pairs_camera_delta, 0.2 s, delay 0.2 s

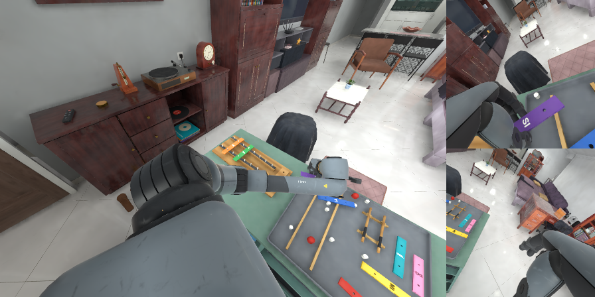R 488 426 -119, 0 70 72, 88 -34 33, 96, tips 17 -13 122, 29 106 123, 6 107 125, -18 107 121. L 437 135 712, 1 70 71, -35 67 -65, 21, tips 16 -28 123, 25 -65 124, 6 -65 125, -13 -42 57. Base. Head 62 46. Camera 681, 0 -70 -72

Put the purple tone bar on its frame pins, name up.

R: position x=+0 y=-1 z=+0 rotation rx=+0.0 ry=+0.0 rz=-0.1 thumb thumb_x=+0 thumb_y=+0 thumb_z=+0 | L: position x=-93 y=-31 z=+21 rotation rx=-0.4 ry=-16.7 rz=-18.8 grip=-15 thumb thumb_x=+2 thumb_y=-14 thumb_z=-4 index index_x=-1 index_y=+8 index_z=-2 middle middle_x=+0 middle_y=+7 middle_z=-2 ring ring_x=+0 ring_y=+1 ring_z=+0 | base forward=+0 left=+0 turn_left=+0.0
